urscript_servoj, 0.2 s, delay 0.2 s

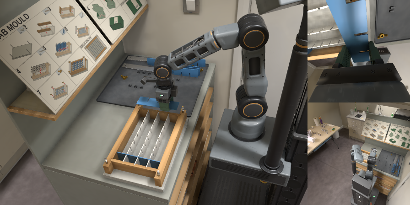R joints -16 -1 120 0 61 13, 390 97 134, 0 0 -100, 5 -100 0, 49. Torso joints 439. Base. Camera 18 934 968, 34 -66 -67, -92 -37 -10
servoj([-0.2841, -0.0104, 2.0952, 0.0042, 1.0598, 0.2340])
rq_move(122)
set_torso([0.439])
set_base([0.000, 0.000, 0.0000])

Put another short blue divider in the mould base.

servoj([-0.2843, 0.0328, 2.1535, 0.0071, 0.9499, 0.2321])
rq_move(149)
